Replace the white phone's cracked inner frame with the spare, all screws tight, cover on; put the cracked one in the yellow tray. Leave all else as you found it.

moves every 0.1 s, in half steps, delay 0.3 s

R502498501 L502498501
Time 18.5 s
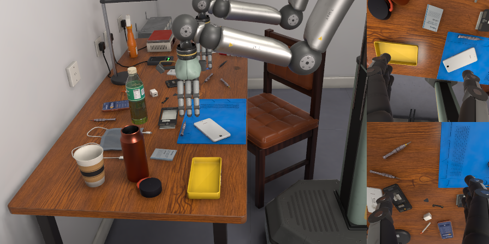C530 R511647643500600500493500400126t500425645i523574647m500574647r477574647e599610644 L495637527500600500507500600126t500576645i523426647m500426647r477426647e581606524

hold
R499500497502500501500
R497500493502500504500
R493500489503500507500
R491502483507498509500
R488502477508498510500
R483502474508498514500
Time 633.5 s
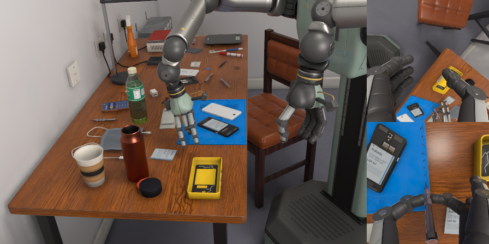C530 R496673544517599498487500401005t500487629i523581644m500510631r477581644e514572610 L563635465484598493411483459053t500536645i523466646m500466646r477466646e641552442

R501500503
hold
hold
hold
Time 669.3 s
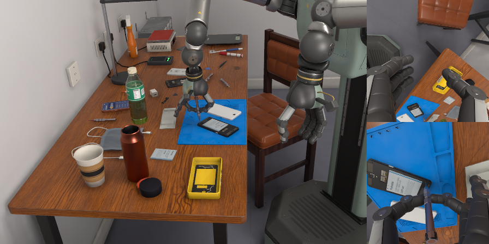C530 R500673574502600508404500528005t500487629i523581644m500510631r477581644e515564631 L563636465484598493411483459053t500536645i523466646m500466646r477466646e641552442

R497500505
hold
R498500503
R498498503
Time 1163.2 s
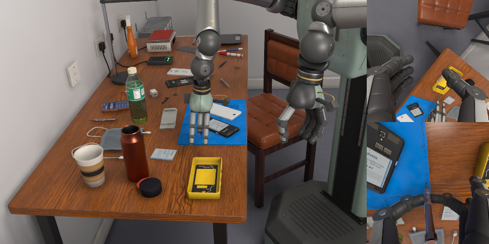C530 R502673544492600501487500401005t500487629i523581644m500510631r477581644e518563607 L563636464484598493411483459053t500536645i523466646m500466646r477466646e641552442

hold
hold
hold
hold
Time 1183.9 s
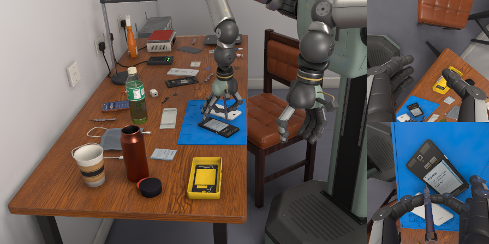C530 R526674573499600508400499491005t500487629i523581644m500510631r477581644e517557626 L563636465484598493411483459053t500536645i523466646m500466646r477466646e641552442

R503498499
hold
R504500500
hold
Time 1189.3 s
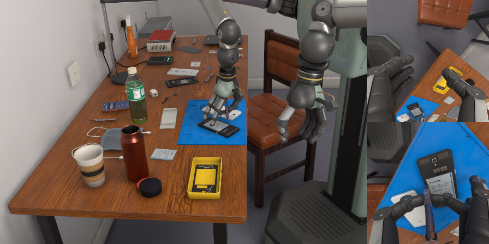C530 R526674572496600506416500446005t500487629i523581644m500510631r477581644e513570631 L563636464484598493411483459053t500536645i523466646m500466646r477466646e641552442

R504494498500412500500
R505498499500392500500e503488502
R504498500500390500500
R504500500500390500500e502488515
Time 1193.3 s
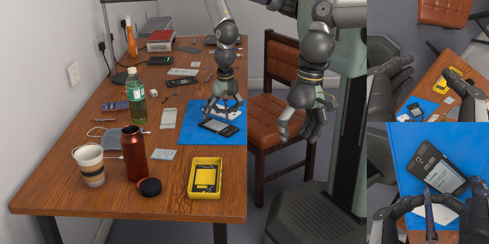C530 R526674572501600507403500523005t500487629i523581644m500510631r477581644e516561628 L563636464484598493411483459053t500536645i523466646m500466646r477466646e641552442

R503502507500620500500
R504502505500620500500
R507502504500620500500e498524531
R507502504500622500500e500518528
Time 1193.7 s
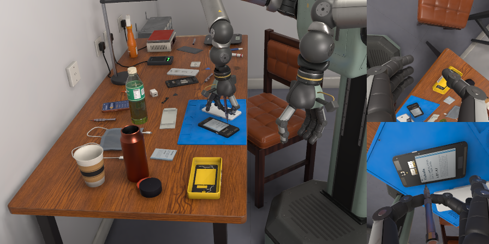C530 R527674573507600503456500590005t500487629i523581644m500510631r477581644e515566635 L563636465484598493411483458053t500536645i523466646m500466646r477466646e641552442

R505502503501620498500
R506502501501620498500
R506502501502618501500
R504502500502620501500e499514506
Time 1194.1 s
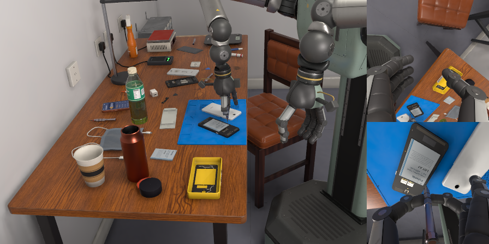C530 R528674573507600496543501590005t500487629i523581644m500510631r477581644e514571642 L563635465484598493411483459053t500536645i523466646m500466646r477466646e641552442

R505502499501620498500
R504502498501620498500e497510493
R503502499500620500500
R503502499500620500500
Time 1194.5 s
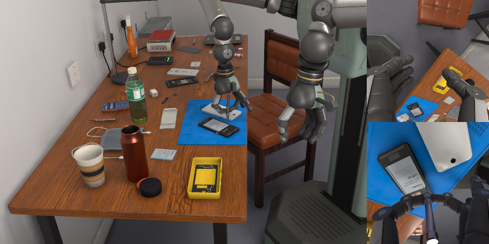C530 R528674573502600492597500525005t500487629i523581644m500510631r477581644e514574645 L563636465484598493411483458053t500536645i523466646m500466646r477466646e641552442

R501502498501622498500e496506472
R499502497501622498500
R498502499502620501500e495498465
R500502500502620501500e497484461
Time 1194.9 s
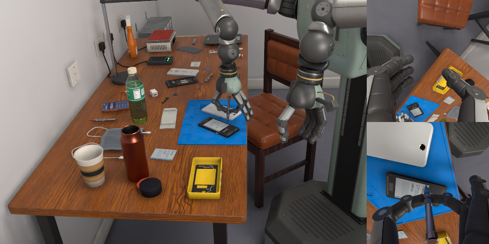C530 R528674572495600493580500440005t500487629i523581644m500510631r477581644e513575642 L563635465484598493411483459053t500536645i523466646m500466646r477466646e641552442

R497502501501620498500e500484465
R497502501501622498500e502480466
R496502502500620500500e502484473
R497502505500620500500
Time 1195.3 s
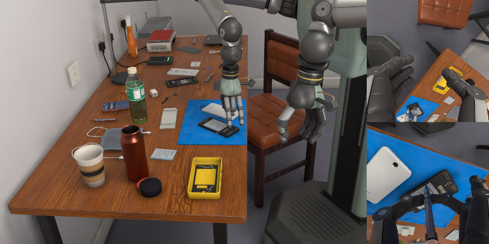C530 R527674571492600499503500400005t500487629i523581644m500510631r477581644e513573635 L563635464484598493411483459053t500536645i523466646m500466646r477466646e641552442

R497502505500612500500e498510492
R500502504500570500500
R502502504500526500500
hold
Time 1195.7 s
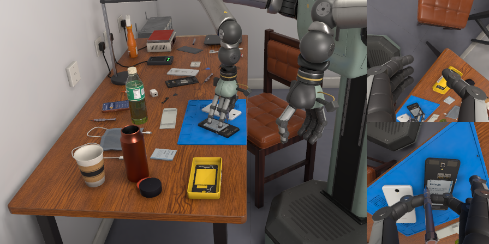C530 R526674571495600505426500433005t500487629i523581644m500510631r477581644e513572631 L563636465484598493411483459053t500536645i523466646m500466646r477466646e641552442

hold
R501494503
R499486502500492500500
R500488500500450500500
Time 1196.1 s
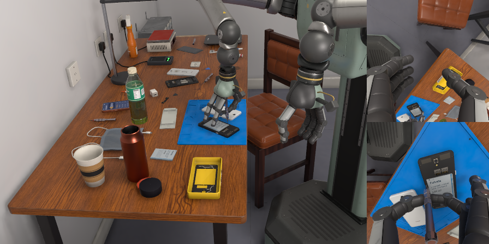C530 R526674572495600506419500442005t500487629i523581644m500510631r477581644e513572631 L563636465484598493411483459053t500536645i523466646m500466646r477466646e641552442

R503494499500406500500e502486504
R505498499500388500500
R507498500500382500500
R506498501500382500500e502488520
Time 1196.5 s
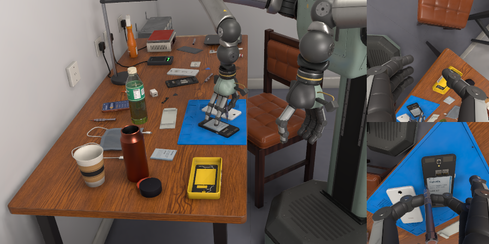C530 R526672571493600503454500411005t500487629i523581644m500510631r477581644e513570632 L563635465484598493411483459053t500536645i523466646m500466646r477466646e641552442

R503498502498382499500
R505498503498380499500
R504498505499382502500e505494524
R504500505499382502500
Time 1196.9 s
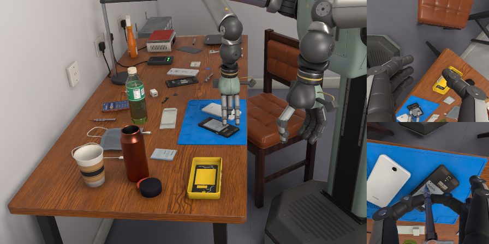C530 R527672571493600497540500408005t500487629i523581644m500510631r477581644e514568636 L563636465484598493411483459053t500536645i523466646m500466646r477466646e641552442

R504500505500382500500e503494518
R503498507500380500500
R501498505498382499500e505492512
R500498504498382499500
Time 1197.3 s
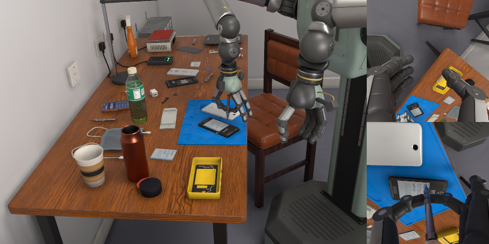C530 R528672572497600493593500463005t500487629i523581644m500510631r477581644e515567640 L563635465484598493411483459053t500536645i523466646m500466646r477466646e641552442

R500498504500380500500
R500498504499382502500e503484488
R500500504499380502500
R498498503500380500500
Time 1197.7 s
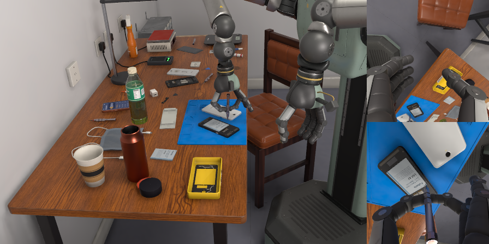C530 R528672573505600494581500558005t500487629i523581644m500510631r477581644e516565642 L563636465484598493411483459053t500536645i523466646m500466646r477466646e641552442

R498498503500380500500e496502479
R496498502498382499500
R497500501498382499500
R497500501499382502500e498496471
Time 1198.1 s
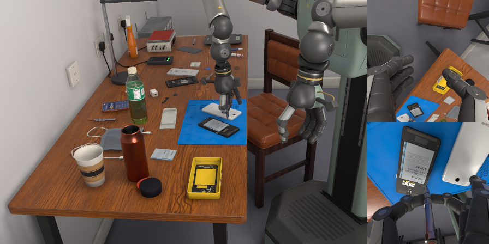C530 R527672573507600499516500599005t500487629i523581644m500510631r477581644e516562638 L563635464484598493411483459053t500536645i523466646m500466646r477466646e641552442

R498498499499380502500
R498498499500380500500
R498498499500382500500
R499498497500380500500
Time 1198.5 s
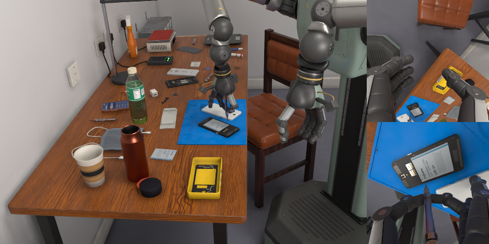C530 R527672573506600505433500575005t500487629i523581644m500510631r477581644e516561632 L563636465484598493411483459053t500536645i523466646m500466646r477466646e641552442

R501498498500390500500
R502500501500432500500
R502500501497474501500
hold
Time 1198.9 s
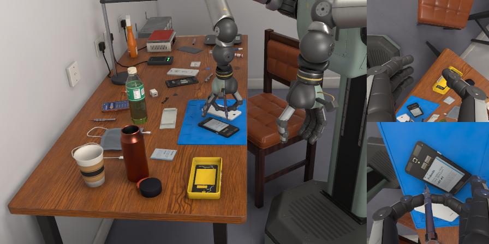C530 R526672572499600508400500491005t500487629i523581644m500510631r477581644e517557626 L563636464484598493411483459053t500536645i523466646m500466646r477466646e641552442

hold
R500506500
R502514501
R501512503
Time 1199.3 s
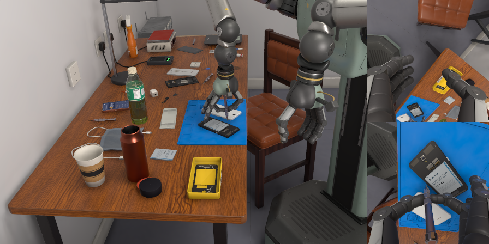C530 R526672572499600507401500486005t500487629i523581644m500510631r477581644e517557627 L563636465484598493411483459053t500536645i523466646m500466646r477466646e641552442

R501502503500508500500
R500502504500550500500
R500502504500594500500
R500502507500616500500e493522524
